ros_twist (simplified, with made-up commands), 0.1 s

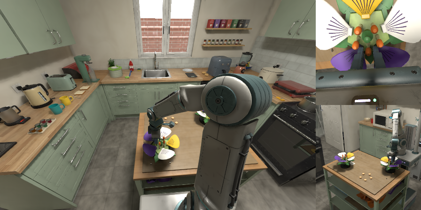R 414 129 146, 0 0 -100, -100 4 0, 20. Base. Camera 11 145 707, 81 -5 -59, -6 -100 0

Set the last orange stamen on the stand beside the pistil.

twist: {linear: {x: 0.000, y: 0.000, z: 0.044}, angular: {x: 0.00, y: 0.00, z: 0.00}}
gripper: {position: 0.027}
cmd_vel: {linear: {x: 0.000, y: 0.000}, angular: {z: 0.00}}
